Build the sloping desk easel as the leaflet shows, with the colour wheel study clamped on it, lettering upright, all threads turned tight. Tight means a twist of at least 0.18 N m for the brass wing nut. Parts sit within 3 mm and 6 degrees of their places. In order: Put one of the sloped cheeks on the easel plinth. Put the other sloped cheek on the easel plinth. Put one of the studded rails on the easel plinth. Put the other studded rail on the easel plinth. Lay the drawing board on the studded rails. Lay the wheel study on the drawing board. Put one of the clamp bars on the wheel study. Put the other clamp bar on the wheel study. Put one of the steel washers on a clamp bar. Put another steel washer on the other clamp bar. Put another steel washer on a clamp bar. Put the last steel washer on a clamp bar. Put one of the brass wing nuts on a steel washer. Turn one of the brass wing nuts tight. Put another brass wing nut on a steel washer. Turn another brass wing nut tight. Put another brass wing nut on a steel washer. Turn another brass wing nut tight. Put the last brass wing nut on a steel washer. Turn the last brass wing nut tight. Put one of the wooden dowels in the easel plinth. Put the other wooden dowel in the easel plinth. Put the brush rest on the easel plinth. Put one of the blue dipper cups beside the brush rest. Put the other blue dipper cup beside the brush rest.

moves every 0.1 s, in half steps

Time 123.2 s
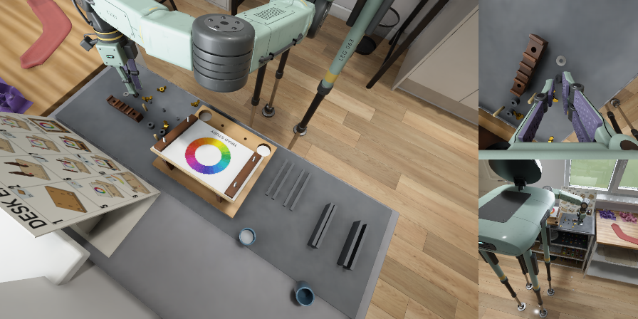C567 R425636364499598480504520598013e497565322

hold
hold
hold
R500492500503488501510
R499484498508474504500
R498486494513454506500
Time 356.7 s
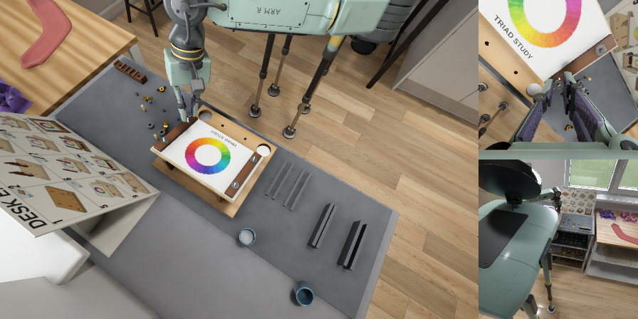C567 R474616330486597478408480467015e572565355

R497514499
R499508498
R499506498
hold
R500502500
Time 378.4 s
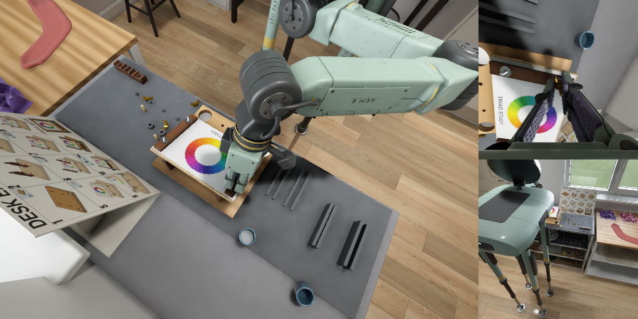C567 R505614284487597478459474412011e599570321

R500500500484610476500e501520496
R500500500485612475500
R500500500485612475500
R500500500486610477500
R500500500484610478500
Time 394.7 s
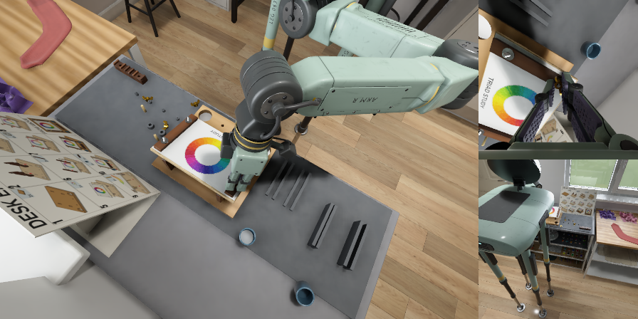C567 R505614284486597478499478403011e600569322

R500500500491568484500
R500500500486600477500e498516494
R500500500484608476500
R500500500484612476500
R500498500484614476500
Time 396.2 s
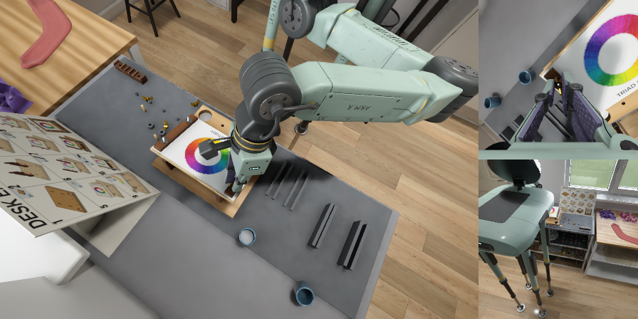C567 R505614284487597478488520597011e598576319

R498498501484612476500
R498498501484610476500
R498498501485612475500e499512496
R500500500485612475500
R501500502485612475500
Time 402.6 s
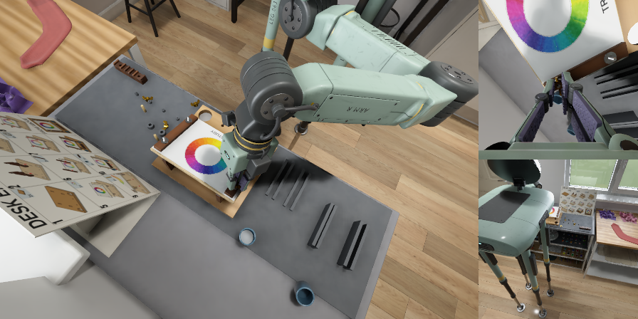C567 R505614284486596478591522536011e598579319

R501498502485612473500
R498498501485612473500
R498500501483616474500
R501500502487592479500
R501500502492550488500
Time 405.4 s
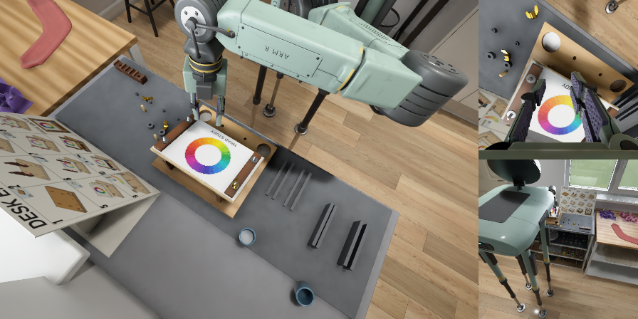C567 R485617331495599491600505502042e574566310

R444532618514456497500
R446532615512460498500
R457538592510470499500
R466544570508480497500
R481544538504488499500
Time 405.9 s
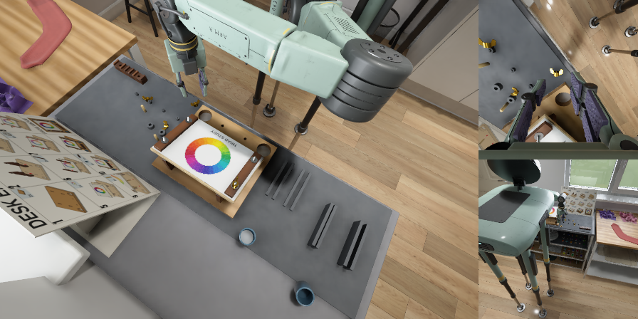C567 R473627357500600499594500533042e548561308

R494538513503496501500
R501526502
hold
hold
hold
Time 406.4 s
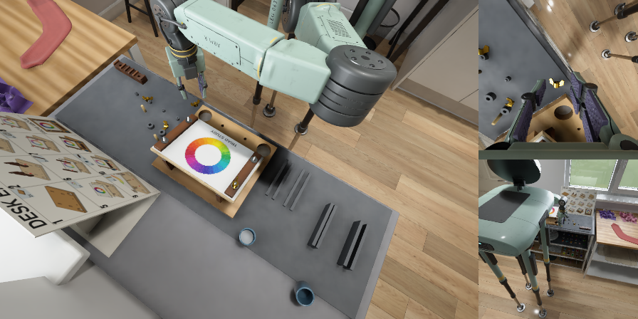C567 R472633359500600500594500535042e546563307

R496518499500504500500
R493536498500506500500
R495542497
R499536498500502500500
R501522502
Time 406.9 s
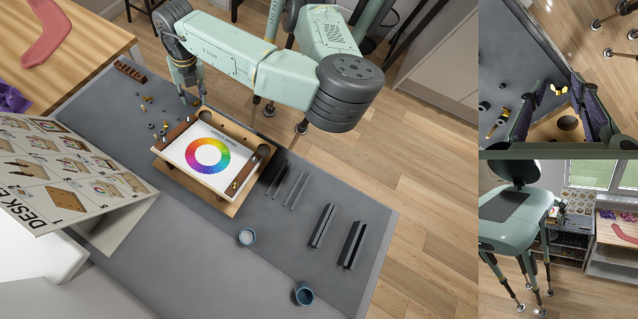C567 R471640359500600500595500532042e544567306

hold
hold
R500502500500500500490
R500502500500500500490
R500502500500500500490
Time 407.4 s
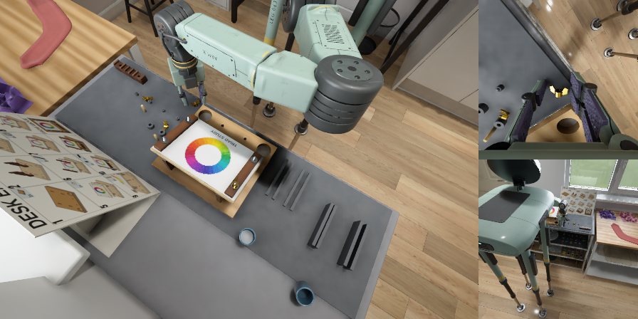C567 R471641359500600500595500532039e544567306

R500502500500500500491
hold
hold
hold
R500494500
R500486500
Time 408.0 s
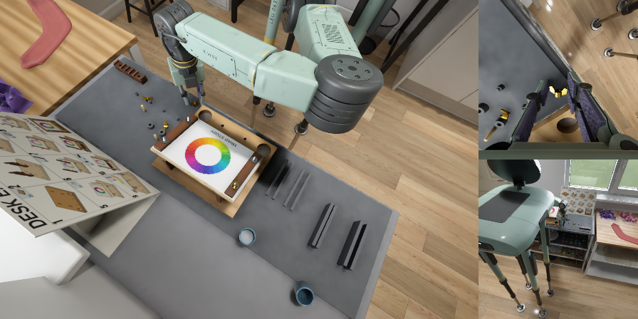C567 R471640359500600500595500532030e544567306

hold
R500494500
hold
hold
R498486501508510493500
R492476501519522487500
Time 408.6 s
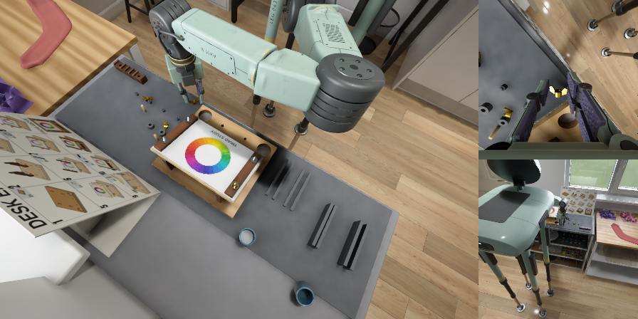C567 R471637359503600503596496528030e544567306

R484478501528530482500
R475486502533536479500
R473492503535540480500
R473496503538540481500
R476500504539536483500
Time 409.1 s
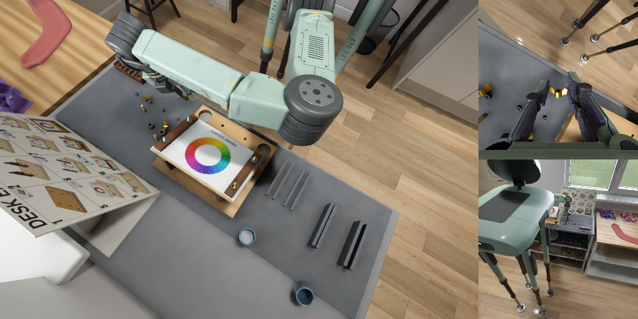C567 R465634359525592530597477490030e534577305

R476500504541536484500
R477500501542534488500e450546508
R475498502545534489500e449522513
R475498502546532491500e449502517
R475500502546528493500e447502518
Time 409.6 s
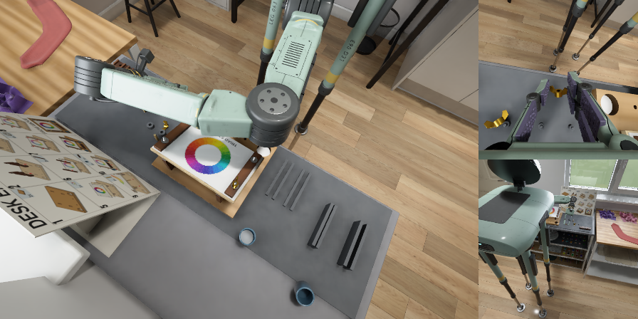C567 R459634360546572552586479453030e520586308

R473500501549526496500e446510520
R473506503549524496500
R480518503544520498500e450522521
R487522500535514499500e460506518
R496520499519508500500e477502512
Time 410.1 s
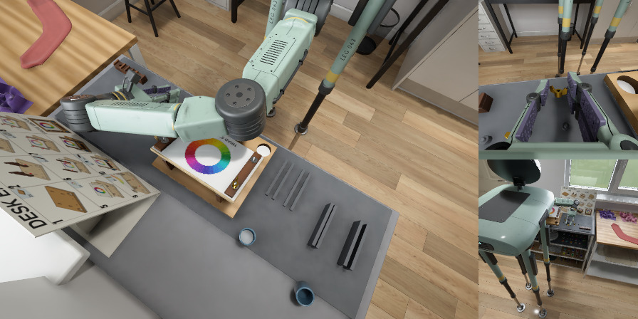C567 R453637360558547566575499434030e507590313

R498518501
hold
hold
hold
R500500500500500500509
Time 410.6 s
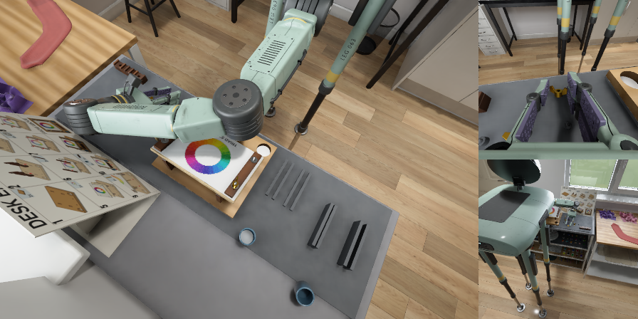C567 R453639360559547566575500434030e506591314

hold
hold
hold
hold
hold
R500484500498498501487
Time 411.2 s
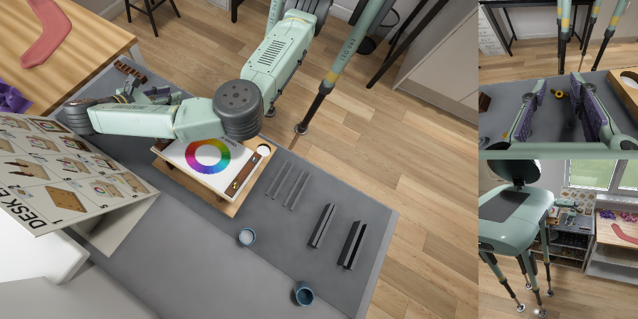C567 R453638360559547566575500434039e506591314

R500470500491496499500
R500468500468486500500
R500478500445474499500
R501482497429460501500e541384497
R499486498423450502500e545370508
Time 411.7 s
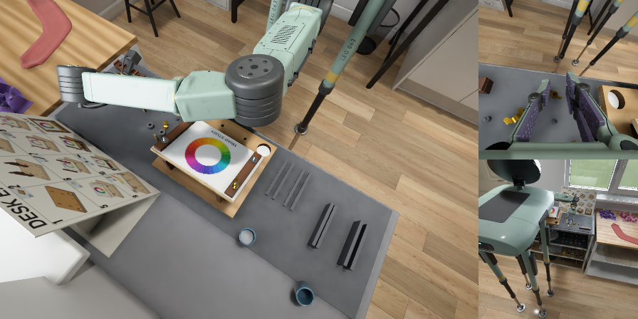C567 R453632360546572552587476457026e512574312

R499486498420440508500e555392507
R501486497422434511500e562438496
R501486497430430519500e561482486
R499484498437428525500e551504483
R501488502448434528500e537516484
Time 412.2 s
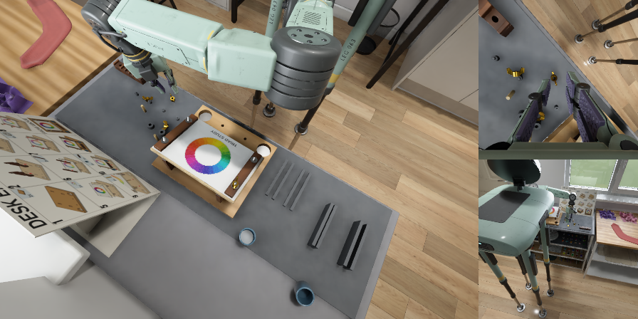C567 R454628360511599513594485530026e526560311

R501496502460446526500e522508491
R500514500478466516500
R500526500492486507500
R500522500
hold
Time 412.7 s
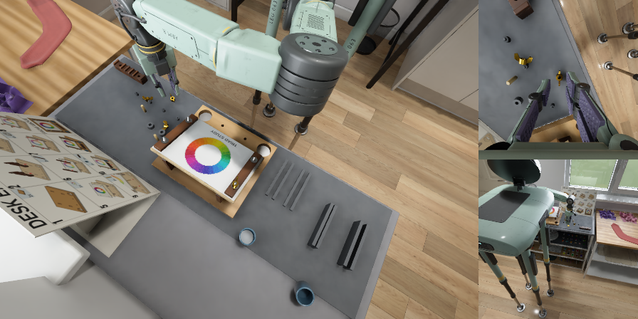C567 R454632360500600500587500550026e529561310

hold
hold
R502518499500498500500
R502536499
R501544502
R501538502
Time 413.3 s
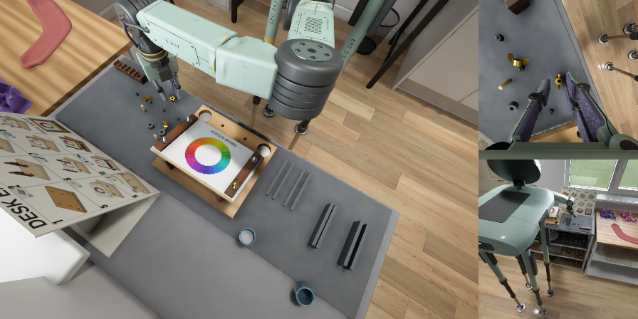C567 R454638360500600500586500551026e528564309

R500522500
hold
hold
hold
R500500500500500500473
hold
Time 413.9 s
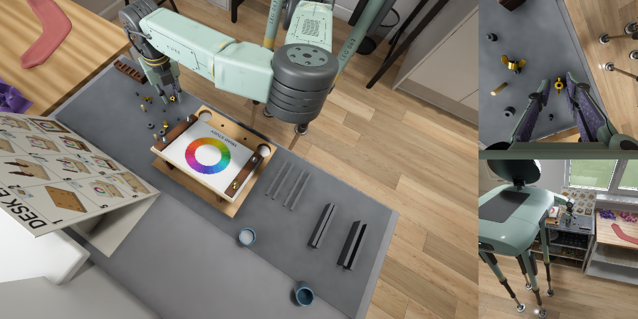C567 R454641360500600500586500551024e527565309

hold
hold
hold
hold
hold
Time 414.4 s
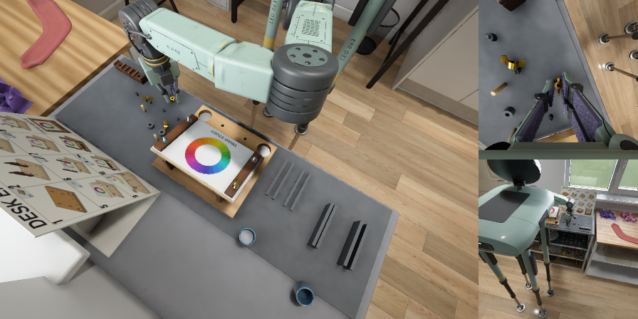C567 R454641360500600500586500551011e527565309

hold
R500488500500496500500
R501470497500490500500
R503450484498472501500
R509440463495444504500e535482499
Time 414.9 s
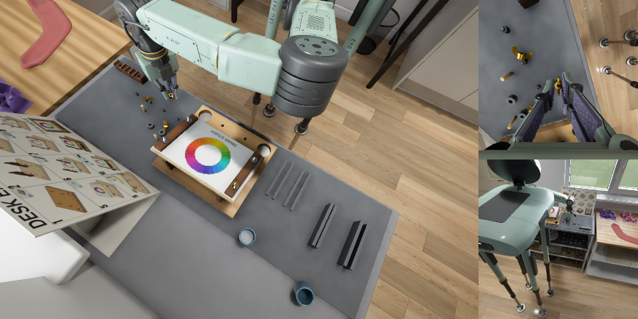C567 R454633358499600499578501562011e529562310

R514438447494418506500e547486497
R516444440494404508500e549496494
R513448439494398508500e547492495
R512452441495396510500e540504493
R513456443496398512500e539498497
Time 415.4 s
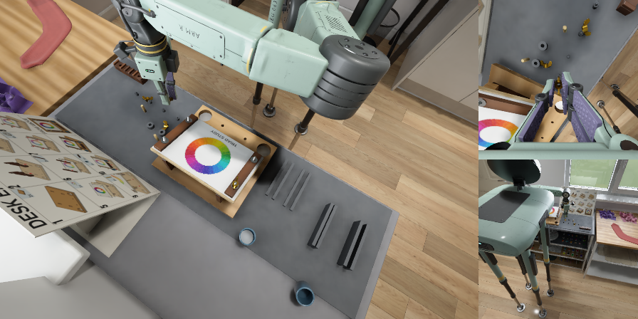C567 R458619343495600492501508600011e542560308

R513458445497398516500e542482505
R512456448497398518500e538494500
R512456448499398517500e534494501
R513456443502398518500
R514452441501398521500e536486507
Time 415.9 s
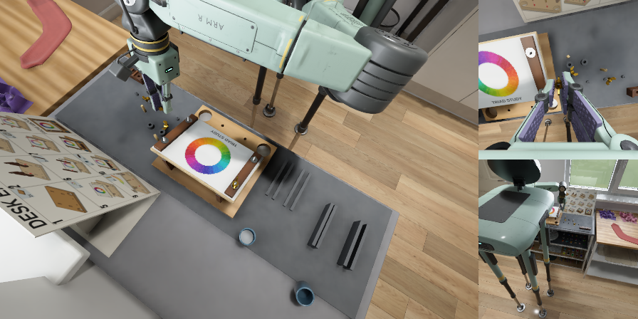C567 R461609329490598485426503567011e552557309

R514450441501404523500e534500501
R514450434503410522500e534492506
R512468441504428518500e528486510
R505498458502452512500
R499518477500476506500
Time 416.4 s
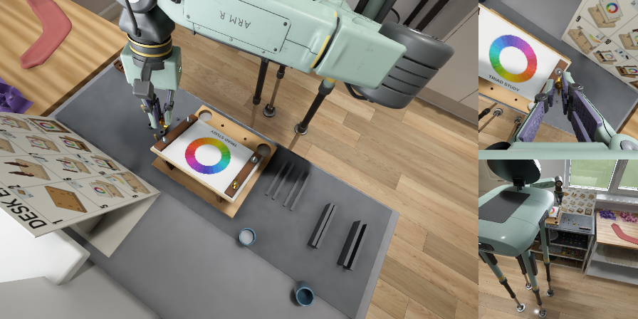C567 R464601314487597479401486501011e560556310

R497514491
hold
hold
hold
R499516496
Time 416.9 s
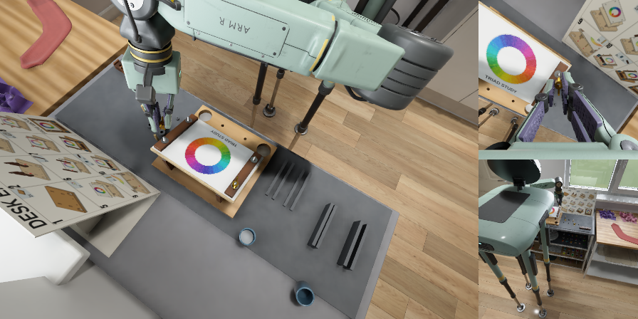C567 R464602314486597478401486499011e560556310

R496532495
R496540493
R496536493
R496526495
R497516497
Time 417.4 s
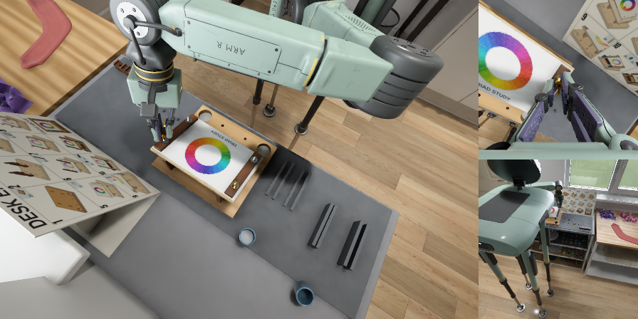C567 R463610312486597478401486499011e560560309

R499512498
R499512498
R497514497
R497516497
hold
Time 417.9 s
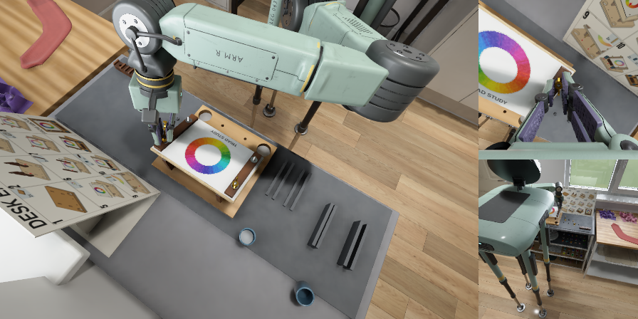C567 R462613311486597478401486499011e559561308

R500506500
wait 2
R499506498492546490500
R499506498487592479500
R499506498485614473500
R499506498485618473500
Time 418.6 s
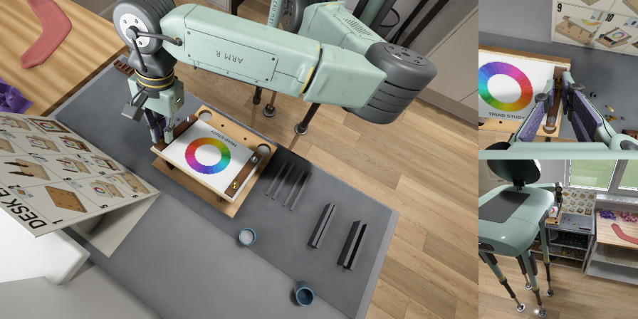C567 R462613311486597478413499549011e559563308

R499506498483616474500
R499506498482618472500e496520493
R499506498484616472500
R499504498485616473500
R499504498485618473500
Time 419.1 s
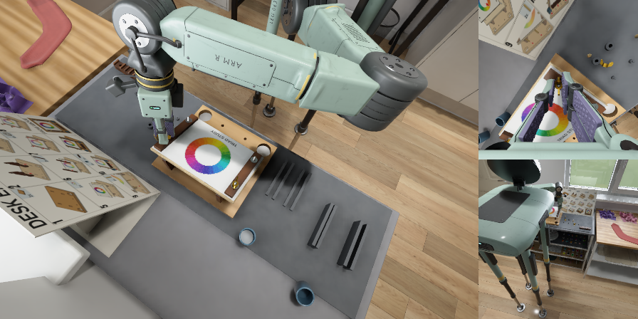C567 R462613311486597478501522597011e559566307

R499504498483616474500
R497504499482618472500
R497504499482618472500
R500504500485614473500
R500504500485616473500
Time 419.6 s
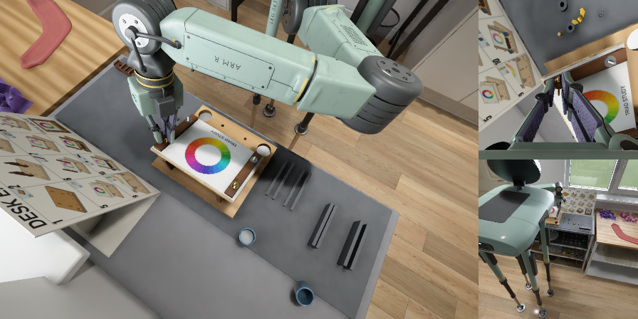C567 R462613311486597478587523543011e558567306

R500504500482618472500
R500504500482618472500e494516496
R500504500482618472500
R500504500484616472500
R500504500484618472500
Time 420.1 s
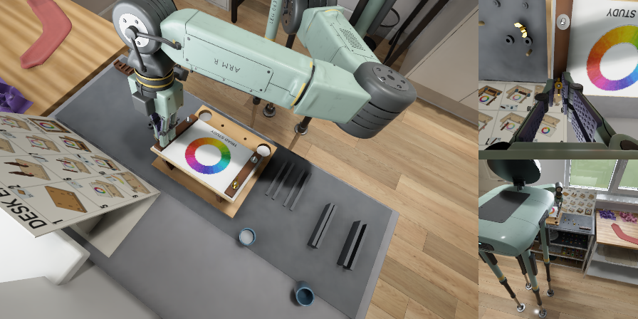C567 R462613311486597478581499442011e557570306

R500504500483616474500
R500504500483618474500
R500504500485610473500
R500504500490572482500
hold
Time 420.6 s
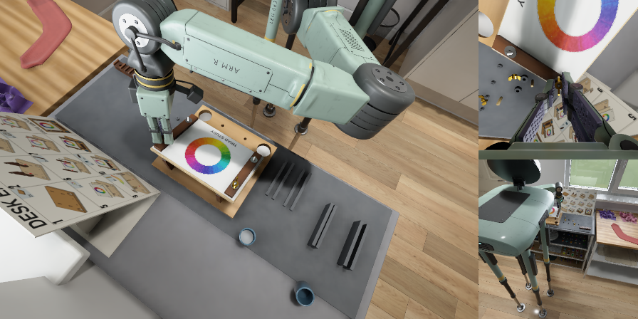C567 R462613311486597478502478402011e557570306

hold
hold
R499504498500502500526
hold
hold
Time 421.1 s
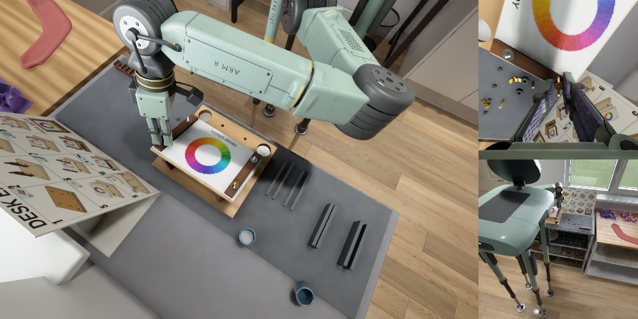C567 R462614311486597478499478403019e558571306

hold
hold
hold
R500500500504476505500
R500500500509432514500
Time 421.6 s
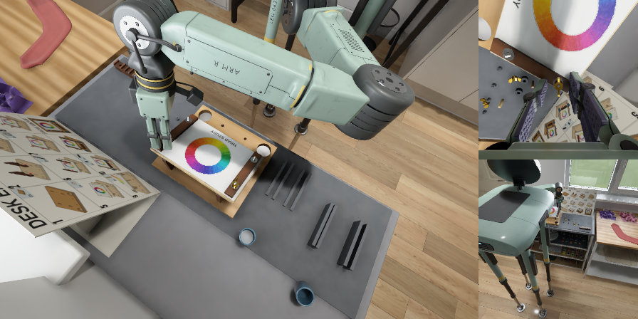C567 R462614311486597478505479402037e558571306

R500500500514400523500e498500501
R500500500515390525500
R500500500516390524500
R498500501517388526500
R500500500515390527500
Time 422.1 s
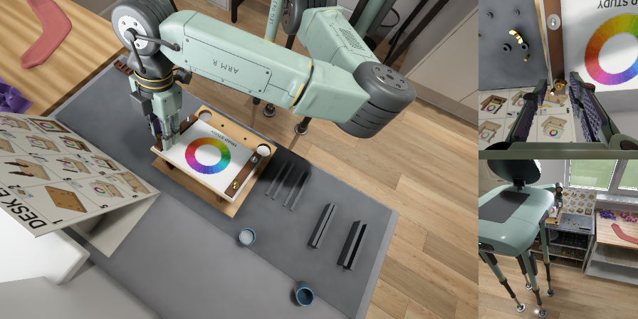C567 R462614311486597478586500448037e557569306

R499500498515390525500
R499498498516388524500e500498500
R500500500517390526500
R502500499515388527500
R502500499515388525500
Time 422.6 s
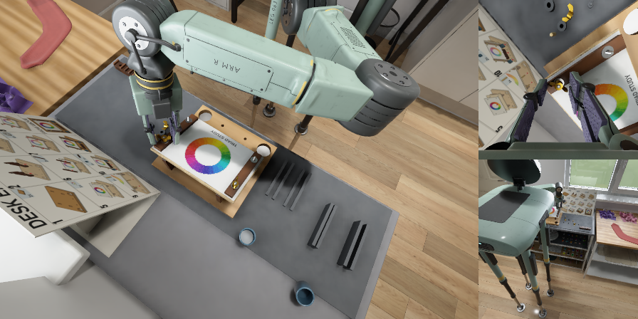C567 R462614311486597478587522544037e558568306

R500500500515388525500
R500500500515390527500
R502500499515388527500e504498501
R502500499517388526500
R500500500517390526500
